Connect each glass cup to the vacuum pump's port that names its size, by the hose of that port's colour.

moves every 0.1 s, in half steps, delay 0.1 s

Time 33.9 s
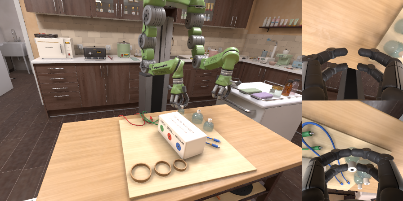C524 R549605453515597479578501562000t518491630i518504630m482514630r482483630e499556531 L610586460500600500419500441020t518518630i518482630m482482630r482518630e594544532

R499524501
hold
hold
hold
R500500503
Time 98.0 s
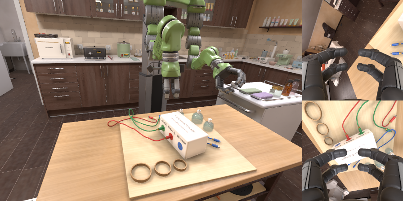C524 R526554393510599499504501600020t518482631i518518630m482518630r482482630e511518467 L601546405527544414438576519020t518518630i518482630m482482630r482518630e584544532

R552404508502524493500e518422496 L579418493497482517500
R554402510499522493500e518422499 L567428494497484514500
R552406511499522493500e518424502 L550448497497488511500
R544420511500518494500e514436500 L525472501
R531440509500514494500e511454500 L508490503
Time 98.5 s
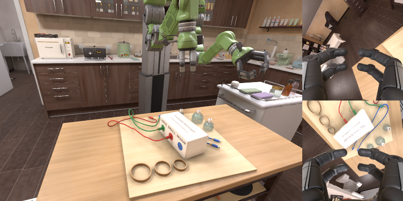C524 R539529395515599496525500597020t518482631i518518630m482518630r482482630e515498468 L616530403532546417428568510020t518518630i518482630m482482630r482518630e589537524

R515468507 L500498503500498500500
R504488504
R500498503500500500500
L501498504
Re501502499 Le502506496
